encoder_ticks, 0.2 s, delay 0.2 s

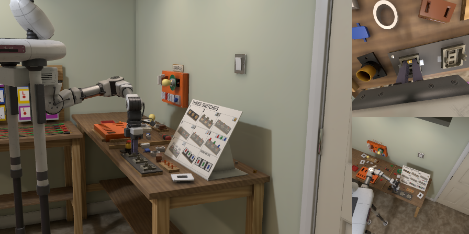R joints 3 101 95 115 82 81 -97, 460 -387 884, 0 0 -100, -34 -94 0, 11. Torso joints 611. Base. Camera -575 -1770 1348, 67 72 -17, 73 -68 1
2083,3203,3128,3359,2976,2967,939,11,611,0,0,2048

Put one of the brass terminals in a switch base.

2083,3202,3129,3359,2977,2966,939,14,611,0,0,2048
